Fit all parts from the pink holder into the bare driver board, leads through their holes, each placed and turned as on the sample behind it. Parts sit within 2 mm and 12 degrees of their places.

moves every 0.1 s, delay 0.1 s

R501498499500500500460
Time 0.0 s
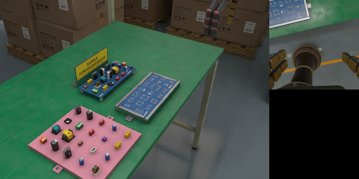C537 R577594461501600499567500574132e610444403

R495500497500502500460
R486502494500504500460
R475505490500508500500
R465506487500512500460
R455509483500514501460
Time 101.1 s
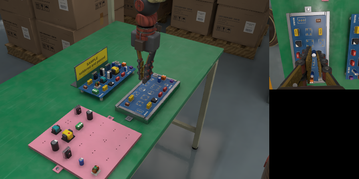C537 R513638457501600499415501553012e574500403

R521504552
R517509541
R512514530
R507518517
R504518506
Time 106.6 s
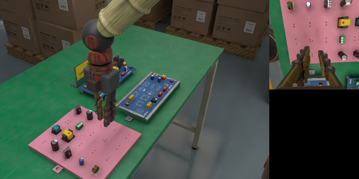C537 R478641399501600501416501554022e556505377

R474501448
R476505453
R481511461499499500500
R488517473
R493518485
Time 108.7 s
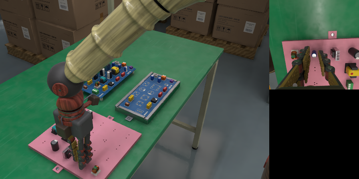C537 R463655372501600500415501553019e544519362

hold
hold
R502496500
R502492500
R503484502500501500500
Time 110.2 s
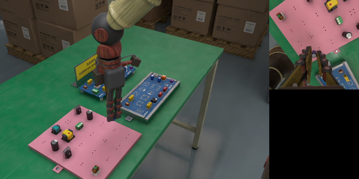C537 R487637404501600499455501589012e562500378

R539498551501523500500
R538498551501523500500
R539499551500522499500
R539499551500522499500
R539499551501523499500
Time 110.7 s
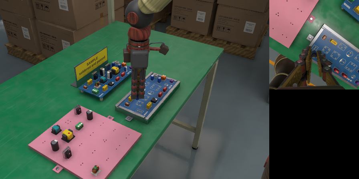C537 R507637431500600499495501600012e573496392

R539498551501523500500
R538499551501523500500
R537501550501522500500
R534504545501520499500
R529508538501516499500
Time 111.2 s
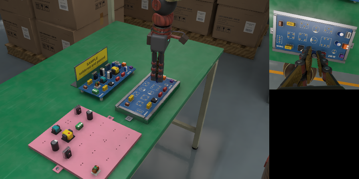C537 R527638458500600499536501593012e583497405

R522513528501512500500
R514518517501507500500
R506517507501503500500
R501515501
R500510499
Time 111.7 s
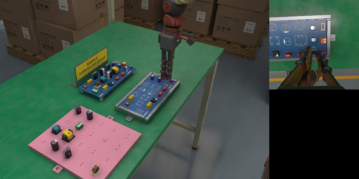C537 R537646471501600499553500585012e585503414

R500506498
hold
R501499499
hold
hold
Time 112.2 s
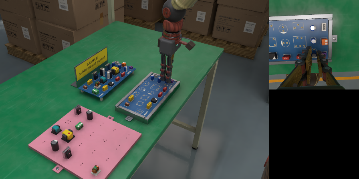C537 R537649471501600500553500585012e584505415

R501499500
R501501500
R501502500500501500500
R500502500
R500502500
R501502500
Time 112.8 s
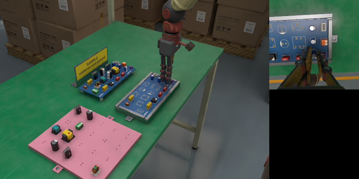C537 R537651471501600500554500584012e584506416

R501501499
R501501499
hold
R501500500
hold
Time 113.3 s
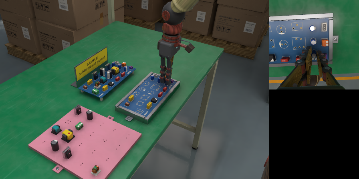C537 R537652471501600500554500584012e583506416

hold
R501499500500500500510
R501499500500500500506
hold
R501499499
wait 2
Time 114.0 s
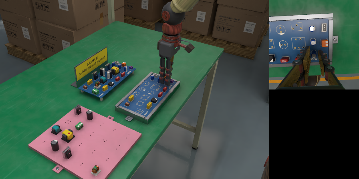C537 R536652471501600500554500584022e583507416

R501497500
R501495500
R501492500
R501488499
R497484496500500500517
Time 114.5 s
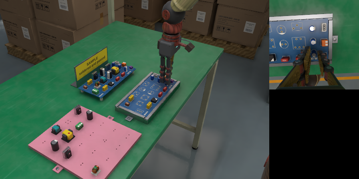C537 R537651471501600500554500584018e584506416

R486479489
R472478481
R457483471
R448490465
R446496462
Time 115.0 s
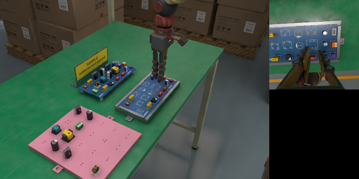C537 R526642464501600500554500584024e580502409

R446498463
R447499463
R447498463
R447498463
R447498463
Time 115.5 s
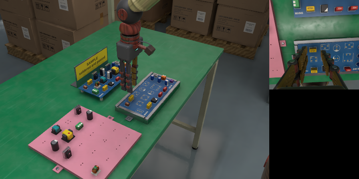C537 R496641445502600500554499584035e565508399

R446498464
R447499464
R447499464
R447499463
R447499463500499501500
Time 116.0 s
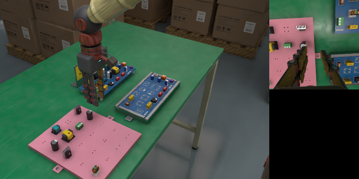C537 R467641426502600500554499584035e550520389

R449501465
R454505468
R462510473
R474516481
R486518489
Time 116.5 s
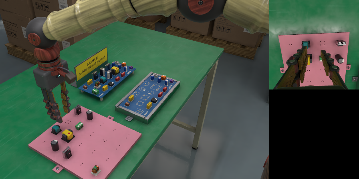C537 R441644408502600501553498585035e536542380

R496514496
R501506500
R502500501
hold
hold
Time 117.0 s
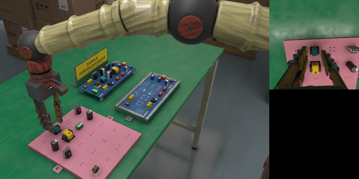C537 R436651405502600500553499585035e533551379

hold
R503504500
R504509500
R504510500
R502507500500500501488
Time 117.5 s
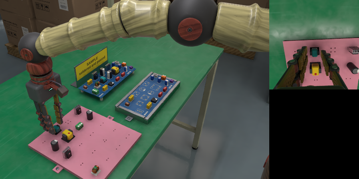C537 R436653405502600500553499585035e533552379

R502503500
hold
hold
hold
hold
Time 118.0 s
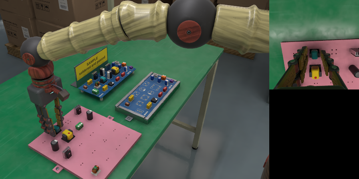C537 R436656406501600500553499585031e533553379

hold
hold
R503497500
R503493500
R503486500
R503476499
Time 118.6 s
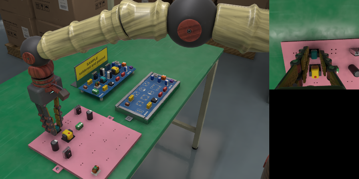C537 R436654406501600500553499585026e533552379

R504469500
R513468506
R525472513
R539478522
R550485528
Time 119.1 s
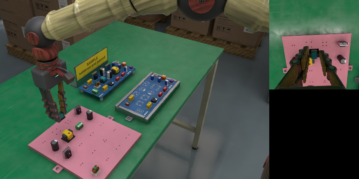C537 R443641409500600500553499585026e537538380

R556492532
R557496531
R556498531
R556498531
R556498532
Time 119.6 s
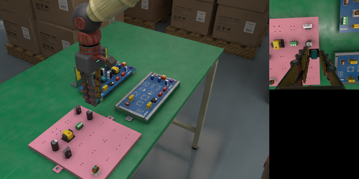C537 R471639425500600500553500585026e553516388

R556498532
R556499532
R556499531
R552502528
R545506525
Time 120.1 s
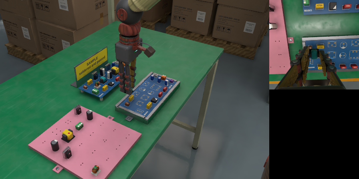C537 R500639442500600500553500585026e568504396

R534512519500500499500
R523516513
R512517506
R505514501
R501509500
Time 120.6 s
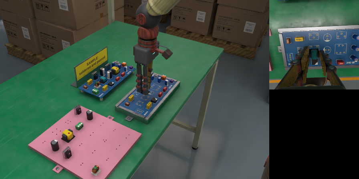C537 R513647449501600499553500585026e573505402

R501504500
hold
R502499500
hold
hold
R501499500
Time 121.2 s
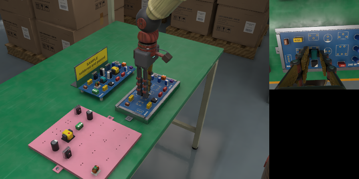C537 R513650449501600500553500585026e572506403

R501501500
R501502500
R501502501
R500502501
R501502500
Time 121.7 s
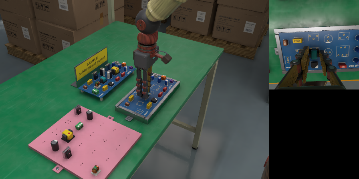C537 R513651449501600500553500585026e572507403

R501501500
R502500500
R501500500
hold
hold
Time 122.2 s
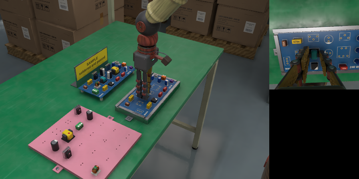C537 R513652449501600500553500585026e571508404

hold
hold
R502499500500500501510
R502499500500500501506
hold
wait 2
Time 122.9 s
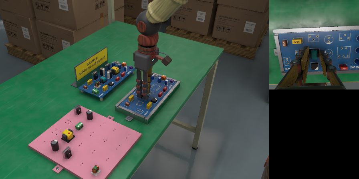C537 R513652449500600500553500585027e571508404

hold
R501496500
R501494500
R501490500
R501486500
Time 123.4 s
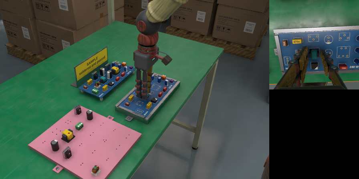C537 R513652449500600500553500585032e572508404

R498481493500497500488
R493477481500491500500
R486478465500484500500
R479485450500477500500
R475492441500472499500
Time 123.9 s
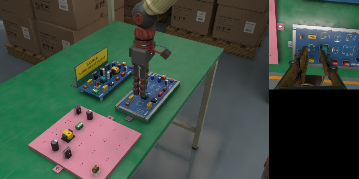C537 R509642439500600500538500592029e573502397

R474497439500468499500
R474498440500467500500
R475498440499466500500
R475498440499466500500
R474498440499466500500
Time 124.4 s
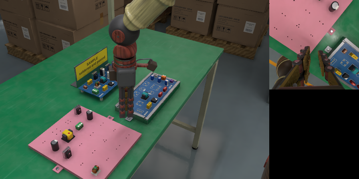C537 R494641407501600501481499598021e566500381

R474499440499466500500
R474499440499466501500
R476502442499468501500
R478504447499471500500
R483510458499477500500
